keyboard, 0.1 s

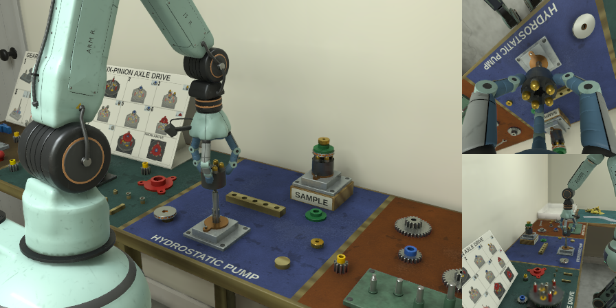R -57 489 1094, 1 100 0, 20 -1 98, 51, tips 0 -33 146, 29 17 146, -30 18 146. Base. Camera 657, -1 38 93, 100 3 0

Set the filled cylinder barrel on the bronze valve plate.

> f5 x15
